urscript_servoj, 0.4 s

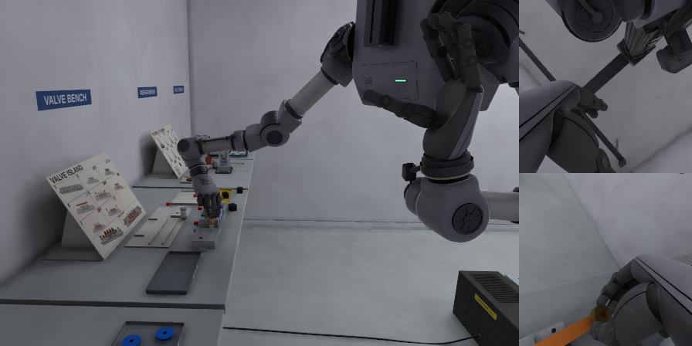R joints 27 34 47 59 -105 -131, 394 -497 99, 1 2 -100, -33 94 1, 18, tips 16 30 124, 22 64 125, 5 63 125, -12 43 56, -28 40 51. L joints -40 11 137 7 69 5, 244 277 573, 76 -17 62, 61 -13 -78, 96, tips 15 12 123, 26 -105 124, 5 -106 125, -16 -106 122, -40 -102 103. Torso joints 668. Base. Camera 559 715 545, -26 -94 -24, -96 27 1
servoj([0.4677, 0.5945, 0.8285, 1.0319, -1.8340, -2.2803]) # right
rq_move(206) # right
set_thumb([0.016, 0.030, 0.124]) # right
set_index([0.022, 0.064, 0.125]) # right
set_middle([0.005, 0.063, 0.125]) # right
set_ring([-0.012, 0.043, 0.056]) # right
set_little([-0.028, 0.040, 0.051]) # right
servoj([-0.7002, 0.1987, 2.3985, 0.1283, 1.2018, 0.0798]) # left
rq_move(0) # left
set_thumb([0.015, 0.012, 0.123]) # left
set_index([0.026, -0.105, 0.124]) # left
set_middle([0.005, -0.106, 0.125]) # left
set_ring([-0.016, -0.106, 0.122]) # left
set_little([-0.040, -0.102, 0.103]) # left
set_torso([0.668])
set_base([0.000, 0.000, 0.0000])

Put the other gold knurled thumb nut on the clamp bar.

servoj([0.4958, 0.5799, 0.7594, 0.9997, -1.8097, -2.3213]) # right
rq_move(246) # right
set_thumb([0.017, 0.048, 0.119]) # right
set_index([0.021, 0.056, 0.123]) # right
set_middle([0.005, 0.053, 0.121]) # right
set_little([-0.027, 0.040, 0.051]) # right
servoj([-0.7004, 0.1973, 2.3986, 0.1278, 1.2017, 0.0808]) # left
